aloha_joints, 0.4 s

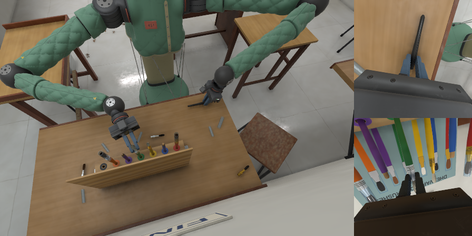R joints 71 64 -80 126 -4 -46 87, 803 -238 167, 96 26 -10, -26 97 2, 12. L joints 108 53 -119 129 95 -57 -21, 584 154 14, -1 -27 -96, -100 3 0, 14. Torso joints 533. Base. Camera 1032 -122 807, -44 11 -89, 25 97 0
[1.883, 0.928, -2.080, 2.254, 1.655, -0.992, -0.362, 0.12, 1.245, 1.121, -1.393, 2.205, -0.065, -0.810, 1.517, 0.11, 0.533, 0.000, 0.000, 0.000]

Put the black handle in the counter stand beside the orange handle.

[1.884, 0.929, -2.080, 2.258, 1.652, -0.992, -0.359, 0.00, 1.254, 1.122, -1.396, 2.209, -0.042, -0.814, 1.503, 0.28, 0.533, 0.000, 0.000, 0.000]
